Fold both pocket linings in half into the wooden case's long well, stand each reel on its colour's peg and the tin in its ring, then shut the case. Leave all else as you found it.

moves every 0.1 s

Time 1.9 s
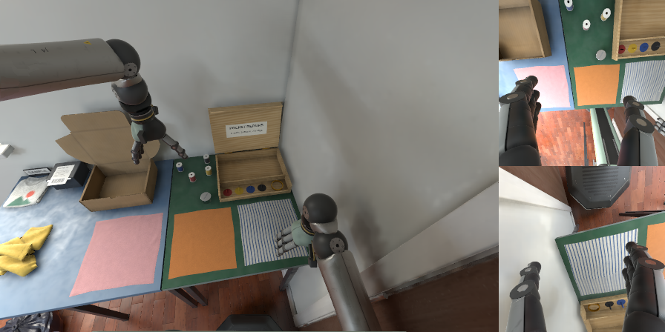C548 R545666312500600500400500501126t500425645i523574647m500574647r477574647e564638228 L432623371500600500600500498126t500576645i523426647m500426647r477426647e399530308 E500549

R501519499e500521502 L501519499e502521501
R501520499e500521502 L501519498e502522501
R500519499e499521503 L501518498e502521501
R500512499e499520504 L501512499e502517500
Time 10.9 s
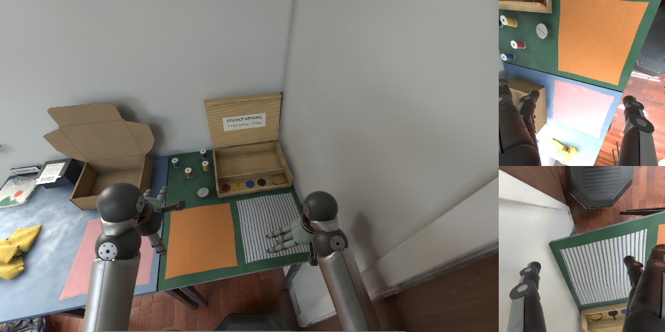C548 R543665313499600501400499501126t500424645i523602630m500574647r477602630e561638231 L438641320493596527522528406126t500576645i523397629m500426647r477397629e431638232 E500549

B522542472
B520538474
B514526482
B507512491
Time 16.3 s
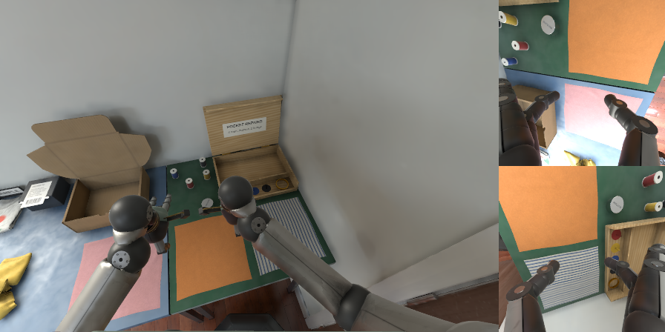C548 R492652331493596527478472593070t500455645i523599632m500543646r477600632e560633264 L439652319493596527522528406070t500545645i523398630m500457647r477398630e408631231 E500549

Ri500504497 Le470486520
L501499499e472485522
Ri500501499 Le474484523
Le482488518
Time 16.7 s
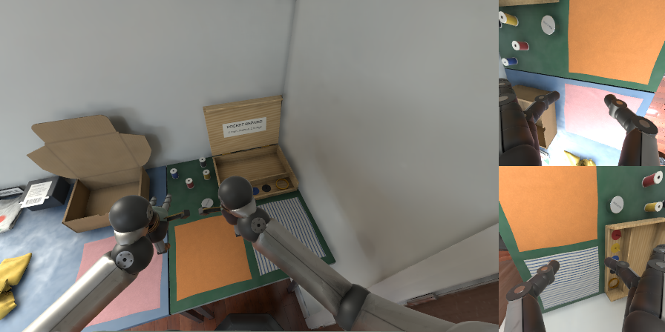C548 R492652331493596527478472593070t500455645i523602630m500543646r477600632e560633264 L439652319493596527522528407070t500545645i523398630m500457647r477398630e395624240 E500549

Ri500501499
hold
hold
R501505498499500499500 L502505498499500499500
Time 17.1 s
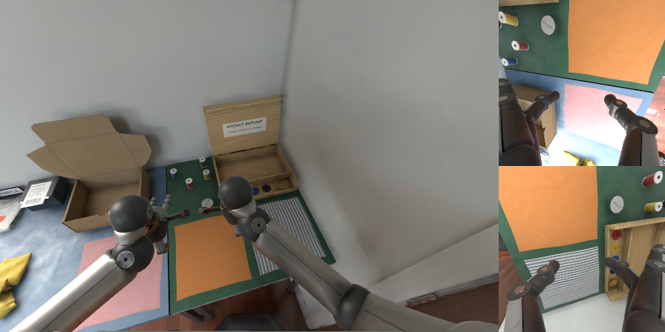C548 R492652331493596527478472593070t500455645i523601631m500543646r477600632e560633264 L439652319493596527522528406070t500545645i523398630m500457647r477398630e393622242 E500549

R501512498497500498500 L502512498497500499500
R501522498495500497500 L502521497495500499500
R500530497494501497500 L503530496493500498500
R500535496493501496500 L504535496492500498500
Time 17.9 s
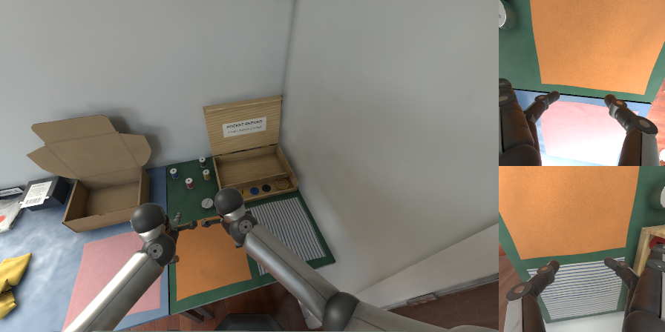C548 R492676329503600509477492597070t500455645i523601631m500543646r477600632e553634260 L441676316498600508523508403070t500545645i523398630m500457647r477398630e411632237 E500549

R501523495496500499500 L505524495496500499500
R503521494496500499500 L505521495496500500500
R502519495497500499500 L505518496497500500500
R501514496498500500500 L504513497498500499500
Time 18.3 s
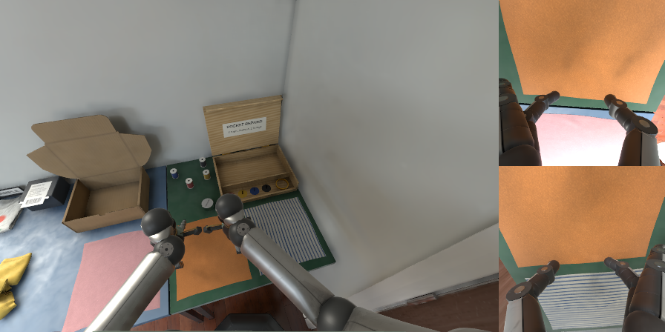C548 R492686327505600503477498597070t500455645i523601631m500543646r477600632e550634258 L443686314500600502523502403070t500545645i523398630m500457647r477398630e419635235 E500549

R501509497499500500500 L503509498
L501504499499500500500
hold
L501499499
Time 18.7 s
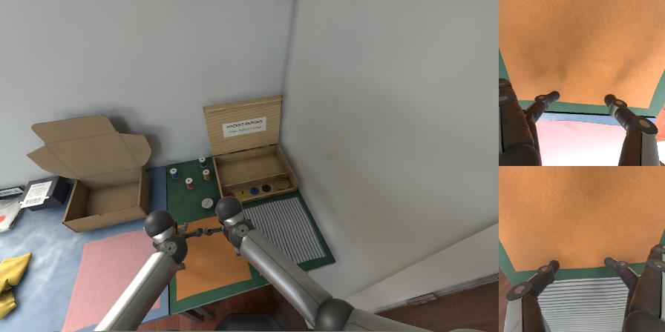C548 R492689326505600502477499597070t500455645i523601631m500543646r477600632e549634257 L444689314500600500523500403070t500545645i523398630m500457647r477398630e422636235 E500549

hold
hold
hold
R501501500 L501501499
R501505501 L501504500500501500500
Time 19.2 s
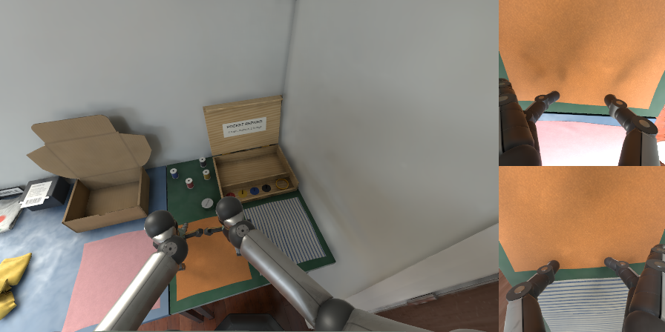C548 R492689326505600502477499597070t500455645i523601631m500543646r477600632e549634257 L444690314500600500523500403070t500545645i523398630m500457647r477398630e422636235 E500549

R501506501500501500500 L501505500
R501504500 L500504500
R501503500 L500502499501500501500
R501503499 L501502499
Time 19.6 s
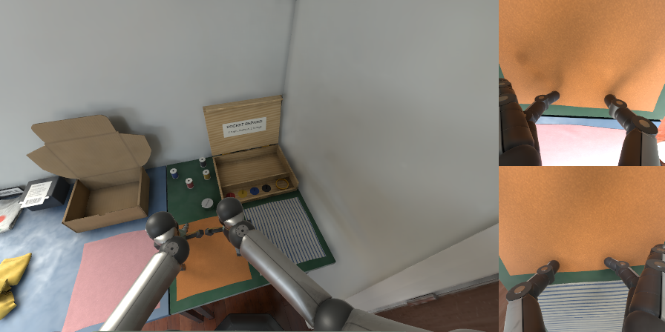C548 R493692327505600502478499598069t500455645i523601631m500542646r477600632e548634257 L444692314500600500522500402070t500545645i523398630m500457647r477398630e425636234 E500549

R501503498 L501502499
L501502499
R501503499 L500502499
Rm500500501
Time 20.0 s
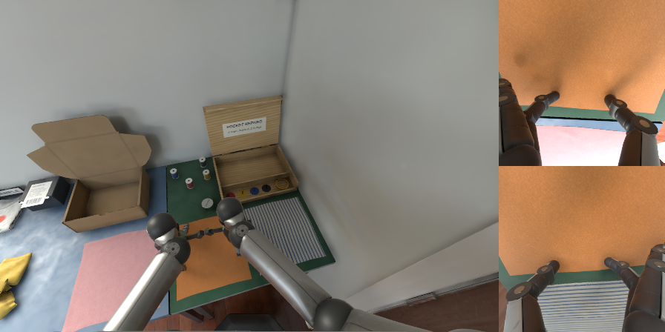C548 R492692327505600502478499598070t500455645i523601631m500542646r477600632e548634258 L444693314500600500522500402070t500545645i523398630m500457647r477398630e426637234 E500549

Rm500501501
L500500500
hold
L500501500500500500500
Lm500499500
Rm500502501 L500502499
hold
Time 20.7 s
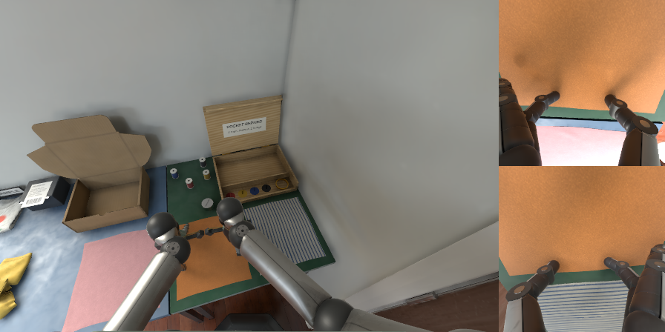C548 R492692328505600502478499598069t500455645i523601631m500542646r477600632e548634258 L444693315500600500522500402070t500545645i523398630m500458646r477398630e426637234 E500549

Lt500499500
Rt500500499
Lt500499500
R501502498 Lm500498500
Rm500503501
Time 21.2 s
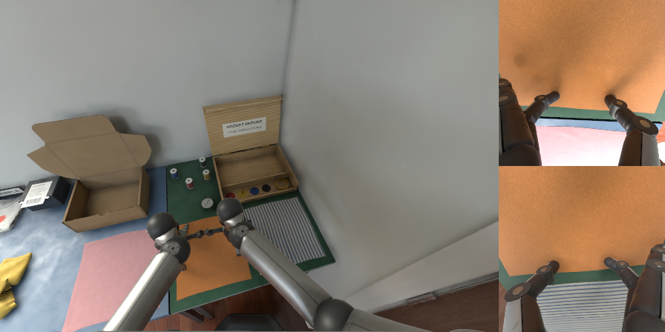C548 R492692327505600503478498598070t500455644i523601631m500543647r477600632e548634258 L444693314500600500522500402070t500545645i523398630m500457646r477398630e426637234 E500549

Rt500500501
hold
R501503499 L500502500500500500500t500498500
Lm500498501
L500502499499500500500
hold
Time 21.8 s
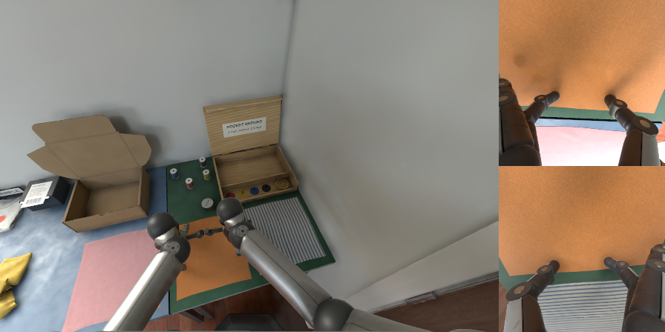C548 R492692328505600503478499598069t500456645i523601631m500542647r477600632e548634258 L444693315500600500522500402070t500545645i523398630m500457646r477398630e426637235 E500549

Lt500499500
R501503499500500500500 Lt500501500
Rm500504501
Rm500504500
hold
Lm500497501
hold
Rt500503500m500498500r500503497 Lt500497500m500503500
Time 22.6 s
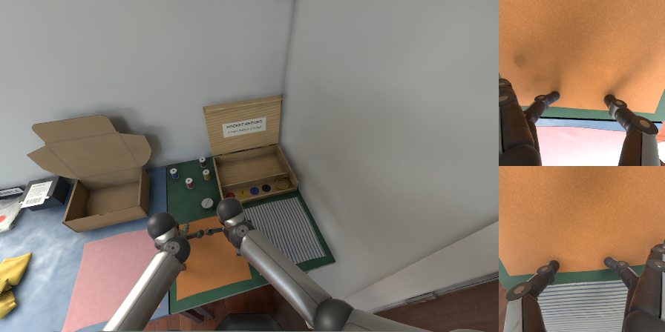C548 R492692328505600503478499598069t500455645i523601631m500542647r477600632e548634258 L444693315500600500522500402069t500544645i523398630m500458646r477398630e426637235 E500549

Rt500505500m500495500 L500502499500500500500t500495500m500505500
R501502499499500500500
R501503498m500495500 Lm500505500
Rt500505500 Lt500495500
Rt500505500m500495500
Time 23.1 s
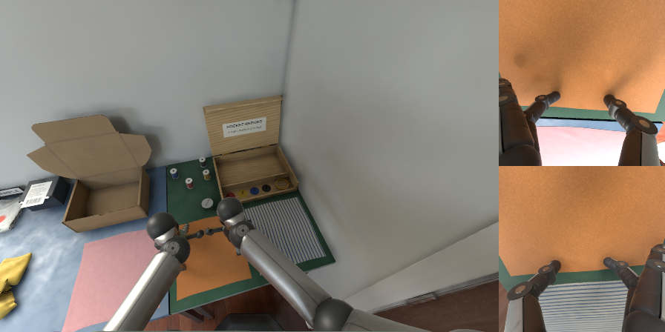C548 R492692327505600502478499598066t500458645i523601631m500542646r477599632e548634258 L444693314500600500522500402068t500544645i523398630m500458646r477398630e426637234 E500549

R501503498
L500503499t500495500
Rt500505500
L501502499t500497500i500500499r500500499
Lt500492499i500502502m500512499r500502502
Rm500499500 Lt500488499i500505504m500518498r500505504
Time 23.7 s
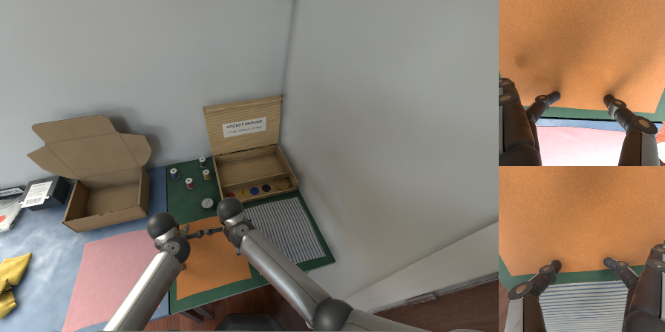C548 R492692327505600502478499598066t500459645i523601631m500542646r477599632e548634258 L444693315500600500522500402064t500542645i523401632m500461646r477401632e426637234 E500549

Lt500487499i500507505m500518498r500507505
L500502499t500486499i500507506m500516498r500507506
Rm500499500 Lt500485498i500507505m500512498r500507505
Rt500505500m500499501 Lt500484498i500507504m500509498r500507504
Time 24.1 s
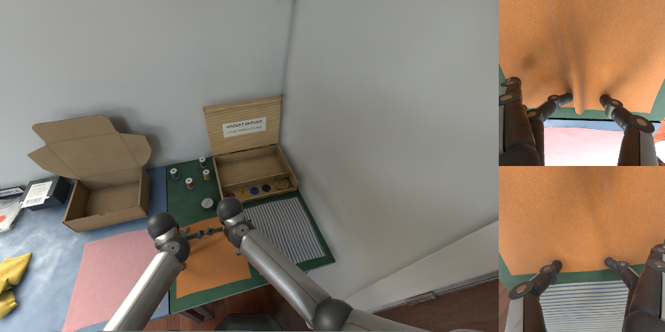C548 R492692328505600502478499598066t500460645i523601631m500543646r477599632e548634258 L444693314501600499522499402038t500536644i523409638m500480644r477409638e426637235 E500549

Lt500484498i500507504m500507499r500507504
Lt500485498i500507504m500506499r500507504
Lt500486498i500507504m500505499r500507504
Rt500505500 Lt500487498i500507503m500505499r500507503
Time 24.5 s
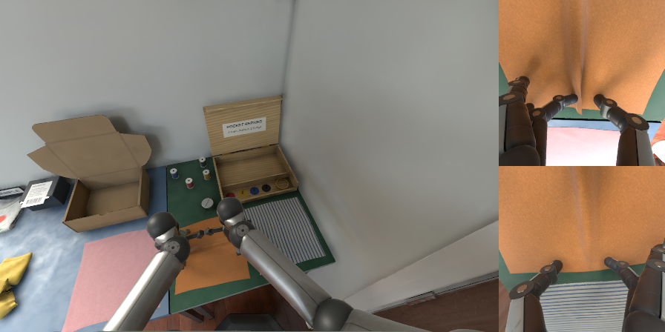C548 R492691328505600502478499598065t500460645i523601631m500543647r477599632e548634258 L444693314501600499522499402022t500526644i523417643m500487642r477417643e426637235 E500549

Lt500488498m500505499
Lt500489498i500504501m500505499r500504502
R500502499 Lt500490498m500504499
Lt500490498i500501501m500504500
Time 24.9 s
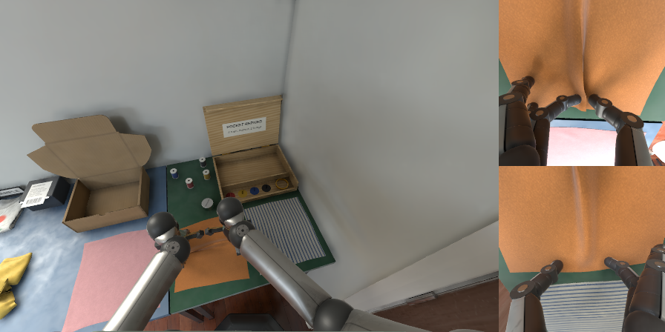C548 R492691327505600502478499598064t500462646i523601631m500543647r477599632e548634258 L444693314500600499522499402009t500519643i523423645m500492641r477422645e426637235 E500549

R501503499t500505500m500499500 L501502500t500492499m500504500
Lt500493499
Rt500505500 Lt500493499m500504499
Rt500506499m500499500 Lt500493499m500504499
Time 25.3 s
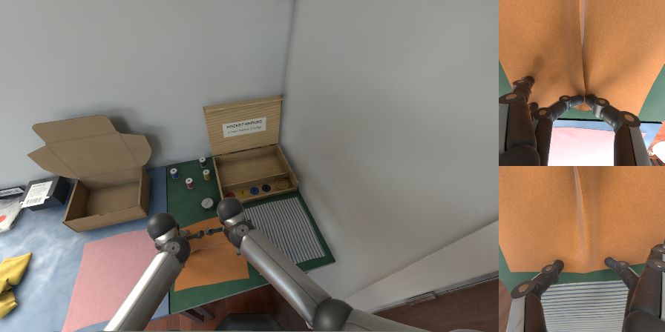C548 R492691327505600502478500598063t500463646i523601631m500543647r477599632e548634258 L444693314500600500522500402001t500515642i523422645m500496641r477422645e427637235 E500549

Rm500499500 Lt500493499
Lt500493499m500503500
Rt500505500 Lt500492498
Rt500505500 Lm500504499
Lt500491498
Rt500505500 L500501502m500505498
Rm500499500
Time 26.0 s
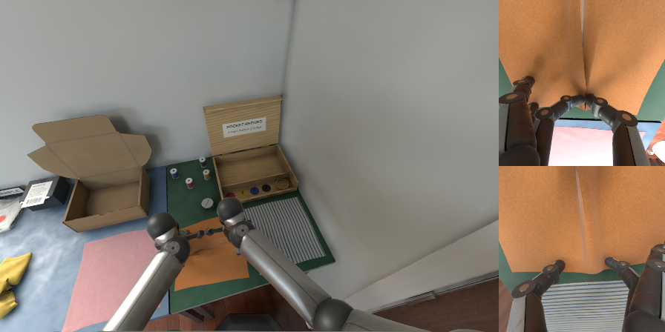C548 R492691327505600501478500598062t500464645i523601631m500544646r477599632e548634258 L444693314500600499522499402000t500513644i523422645m500497642r477422645e426637235 E500549

Rt500506499 Lt500491497
L500502501m500506498
hold
Rt500505500
Rt500505500 Lt500490497
Lm500506497
Rt500505500
Rt500506500 Lm500507497
Rm500499500 L500502501
hold
Rt500506499 L500501501t500490496
Rm500499500
L500502501
hold
R500502501
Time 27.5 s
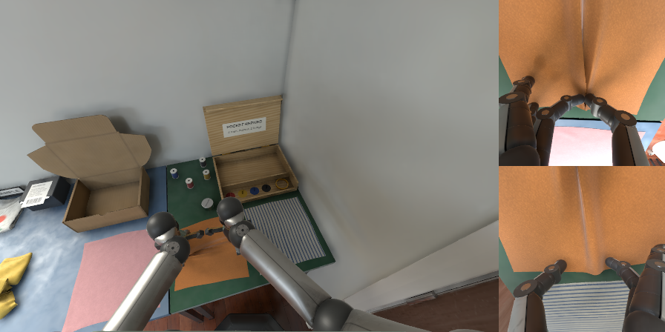C548 R492692327505600501478500598059t500467645i523601631m500544646r477599632e548634258 L444693314500600500522499402000t500513644i523422645m500497643r477422645e426637235 E500549

hold
Rt500503499m500497500
R500502500t500507498i500499500m500490500r500502498
Rt500511497i500496503m500484499r500498501
Rt500512497i500494505m500482498r500495504
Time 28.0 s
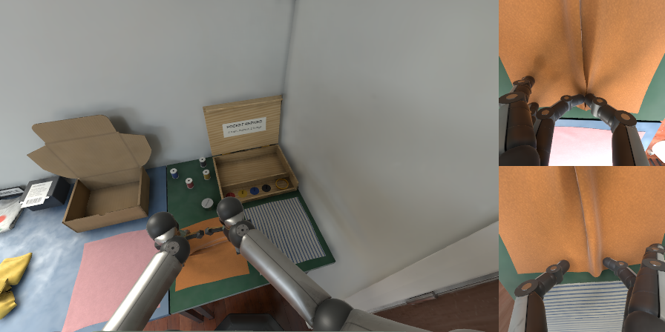C548 R492692328505600502478499598046t500474643i523596635m500538646r477596635e548634258 L444693314500600499522499402000t500513644i523422645m500497643r477422645e426637235 E500549

R501502498t500511498i500494504m500482498r500495504
R501503498t500510499i500496503m500485498r500496503
Rt500509499i500497502m500488498 L500501501
R501502498t500509499m500489498r500498501
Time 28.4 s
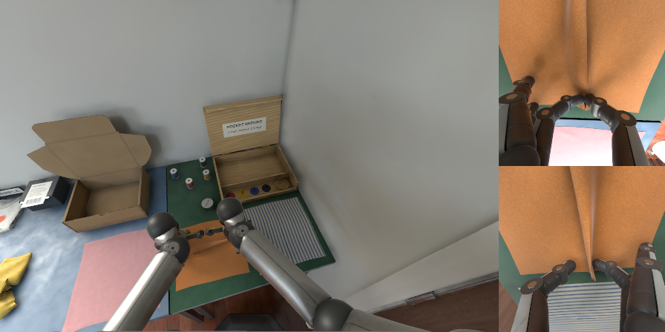C548 R492692327505600502478500598021t500483642i523589640m500522644r477591639e548634258 L444693314500600499522499402000t500513644i523422645m500497643r477422645e426637235 E500549

R501503499t500509499m500491499r500498501
Rt500509499i500501499m500493499
Rt500510498m500495499r500496502
Rt500510498m500495499r500495503
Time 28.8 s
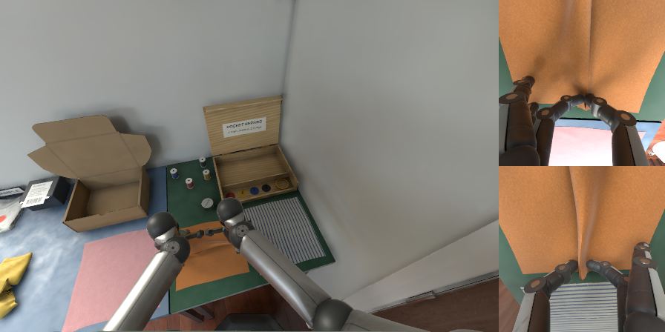C548 R492692327505600501478500598010t500486643i523585642m500514642r477587641e548634258 L444693315500600500522500402000t500513644i523422645m500497643r477422645e426637235 E500549

Rt500511498i500503498r500495503
Rm500496500r500495502
Rt500510498m500497500r500497501
Rt500510497m500497499r500497501
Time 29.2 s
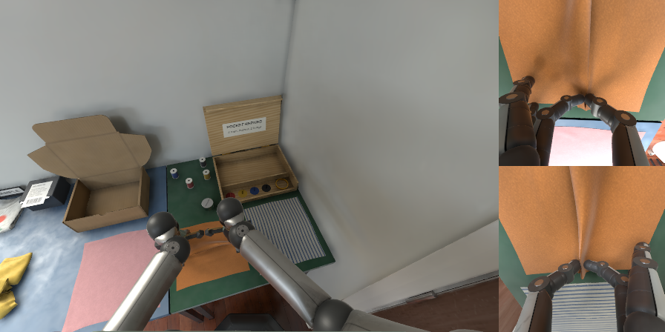C548 R492692327505600501478500598002t500490643i523585642m500510642r477581643e548634258 L444693315500600500522500402000t500513644i523422645m500497643r477422645e426637235 E500549

R500502502t500510497m500496499r500496502
R500501502
R500500502
Rt500509497m500495499
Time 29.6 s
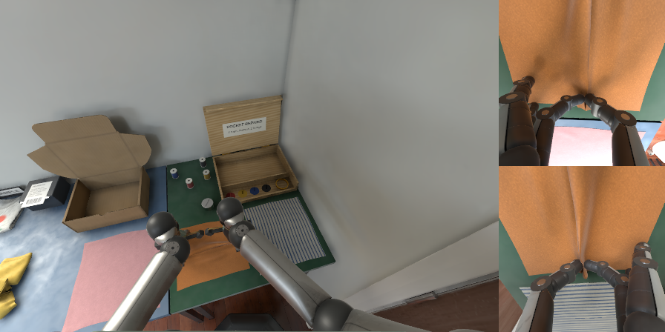C548 R492692327505600501478500598000t500493643i523586642m500510643r477578645e548634258 L444693314500600499522499402000t500513644i523422645m500497643r477422645e426637235 E500549

hold
R501500500m500494498
Rt500509497
Rm500493498
Rt500509496
Rt500509496
R500500500t500510496m500492497
R500497500 L500498500501500501500
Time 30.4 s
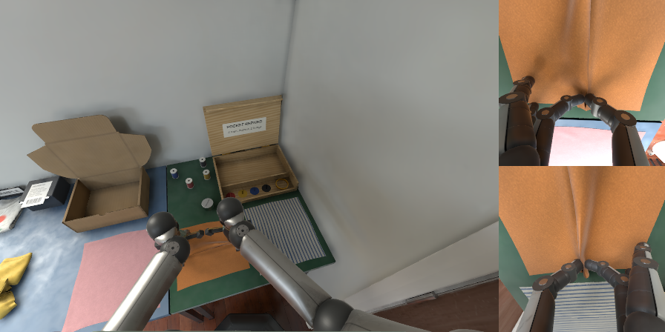C548 R492691327505600501478500598000t500494644i523586642m500511643r477578645e548634258 L444692314500600500522500402000t500513644i523422645m500497643r477422645e426637235 E500549

R500493500501500500500 L500493500502500501500
R500485500502499500500m500491497 L501485500503500501500t500490496
R500477500503499501500 L501477499504499501500
R499470501505500502500 L500470500506500501500
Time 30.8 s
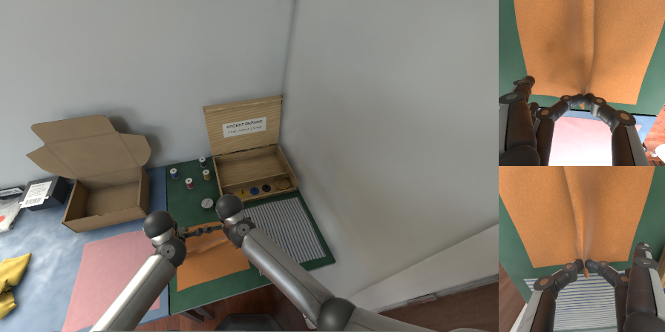C548 R492684327504600505477496597000t500495644i523586642m500512644r477578645e550634258 L444685314498600505523505403000t500512644i523422645m500496643r477422645e419635234 E500549

R498466503507500503500 L499466501508500502500m500508497
R498461504509500505500 L499462503509500502500
R498459505511499506500m500490497 L498458504511500502500
R499459505511499506500 L498459504511500503500t500490496e464482509
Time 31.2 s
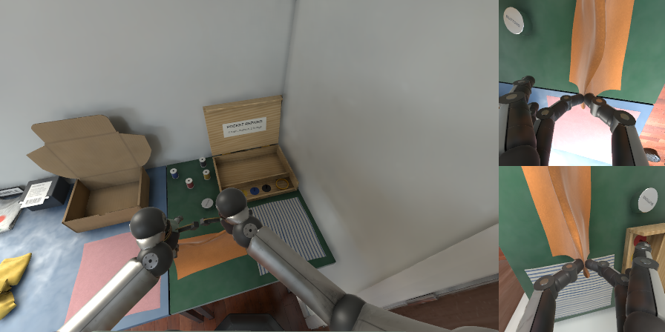C548 R491667330496598520477479595000t500495644i523586642m500512644r477578645e556635260 L442668317495598520522521405000t500512644i523422645m500496643r477422645e405629235 E500549

R499463504510500505500 L499462504510500503500m500509496e467481512
R499472503507500504500t500510496 L499471503508500502500e478486509
R499481503505500503500 L500481502506500501500e487491505
R500491501 L501491500e495497502
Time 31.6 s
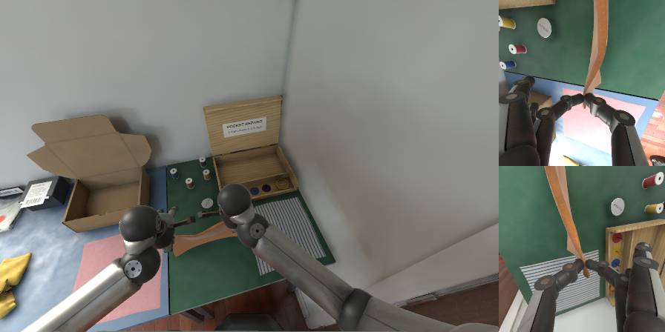C548 R490656332491595530479469593000t500495645i523586642m500512644r477578645e561634262 L442657318492595531521532408000t500512644i523422645m500496643r477422645e394623239 E500549

Rt500510495m500489496 Le500500501
Rm500488496
hold
hold
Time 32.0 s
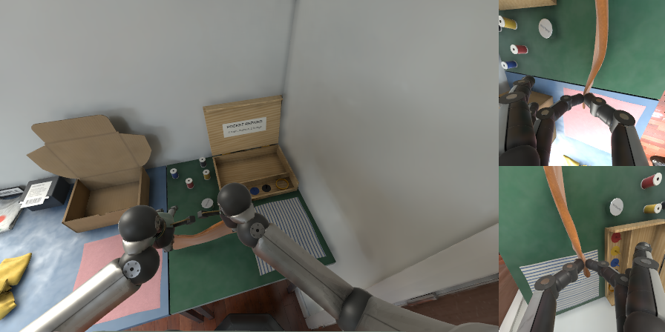C548 R490656332492595530479469593000t500495645i523586642m500512645r477578645e561634263 L442657318492595531521532408000t500512644i523422645m500496643r477422645e394622239 E500549

hold
hold
hold
hold
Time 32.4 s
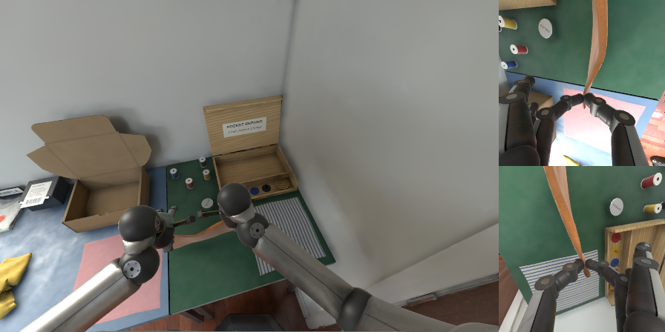C548 R490656332492595530479469593000t500495645i523586642m500512645r477578645e561634263 L442657318492595531521532408000t500512644i523422645m500496643r477422645e394622239 E500549

hold
R507498504502500500500 L507498504502500500500
R514497510504500500500 L514497511503500501500
R525495520506500501500 L525495519505500502500
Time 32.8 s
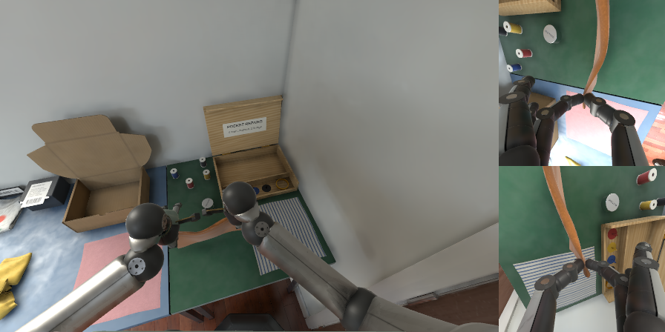C548 R494655335491594533479465591000t500495645i523586642m500512645r477578645e563634263 L446656322491594534521535409000t500512644i523422645m500496643r477422645e394623242 E500549

R534494528508500501500 L533493526508499502500
R538493532510500501500 L539491531510499501500
R540492533510500501500 L541491533510499501500
R541492534510500501500 L542491532510500502500
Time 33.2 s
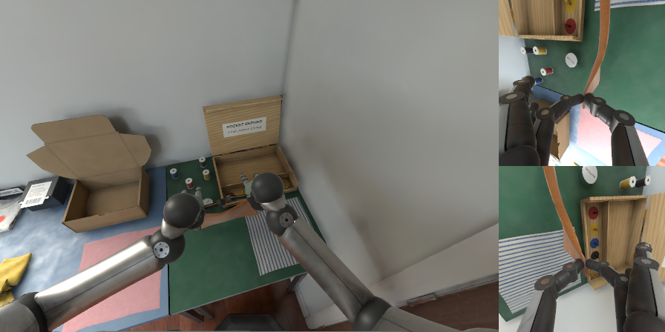C548 R511652350490588546479453586000t500495645i523586642m500512645r477578645e568635259 L462653336488588546521548415000t500511644i523422645m500496643r477422645e397621260 E500549

R540492535511500500500 L541491532510500502500e519491550
R538492535511500500500t500511495 L540492533510499501500e523490547
R535493537512500501500 L537493536510499501500e525490542
R526496539512501502500 L528495539510500502500
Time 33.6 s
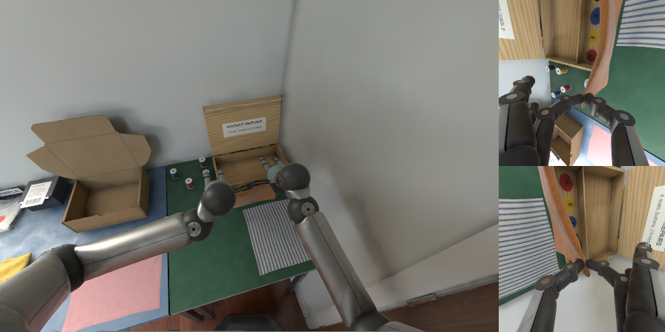C548 R526649366489579560480439577000t500496645i523586642m500513645r477578645e564636253 L478650352484579559520561423000t500511644i523422645m500496643r477422645e406616281 E500549

R516499543512501502500 L517498542511500503500
R507501549513501502500m500487495 L508501547513501503500
R500502551514502502500 L501502550513501502500t500490496
R498502552515502502500 L499503552513500503500
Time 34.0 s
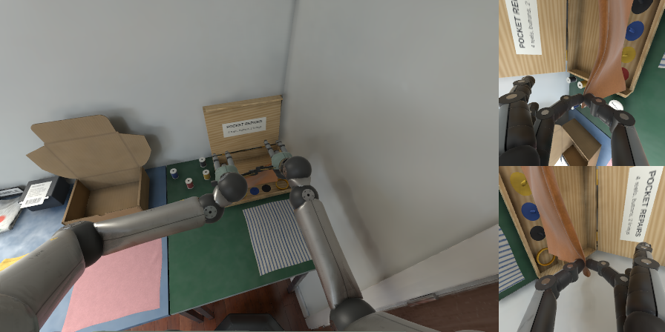C548 R530649388488566574483425564000t500496645i523587642m500513645r477578645e558635258 L482650374481566572517575436000t500511645i523422645m500496643r477422645e413610292 E500549

R498503553515501503500 L499503553513500503500
R498503552514501503500 L499503552513501503500
R496504551513501503500 L498505550513501503500
R495507546511500503500 L496508546511500502500m500510496
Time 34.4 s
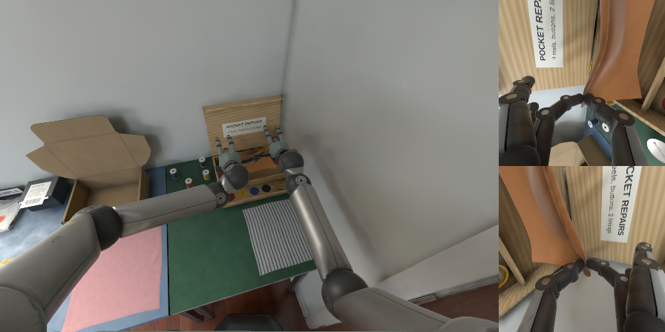C548 R529651411487551585487414549000t500496645i523587642m500513645r477578645e555630270 L481652396478551583513586451000t500511645i523422645m500496644r477422645e420606299 E500549

R493511542509499503500 L494512541509500502500
R492515536507498503500 L493516536507501502500
R492518530505497503500 L492519529505501501500
R494520520501498502500 L493521519501500500500t500489495
